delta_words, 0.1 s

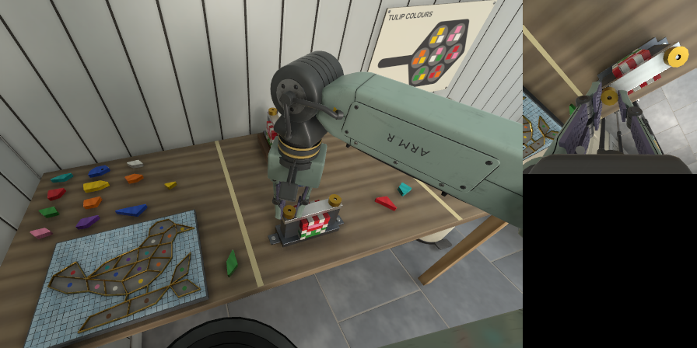R 57 378 285, 0 100 0, 96 0 -27, 24. Base. Camera 486, 0 71 71, 100 0 0

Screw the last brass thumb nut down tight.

R down 1 cw 29 close 8 B500500500
